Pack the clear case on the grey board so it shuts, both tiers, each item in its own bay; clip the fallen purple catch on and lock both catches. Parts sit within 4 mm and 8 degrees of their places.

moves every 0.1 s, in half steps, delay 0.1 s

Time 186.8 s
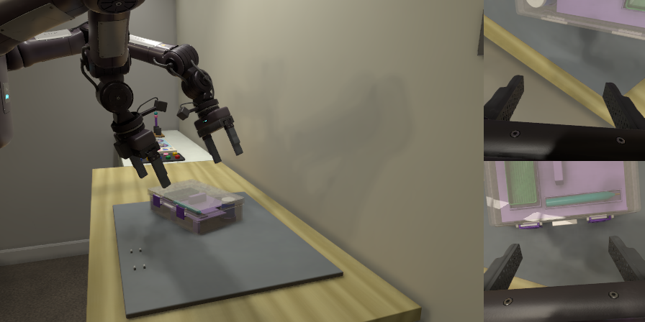C513 R448567469529592525565500424098e452470390 L491561508540590484440539570090e394479544

done
